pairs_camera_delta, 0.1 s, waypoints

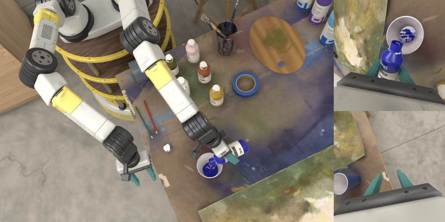R -78 248 1372, 28 59 76, -94 32 10, 52. L 234 159 1382, 53 43 73, -39 -64 66, 53. Camera 1517, -14 -33 -93

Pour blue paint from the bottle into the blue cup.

R: position x=+0 y=+0 z=+0 | L: position x=-2 y=+1 z=+0 rotation rx=-3.2 ry=-6.3 rz=+2.7 grip=-4
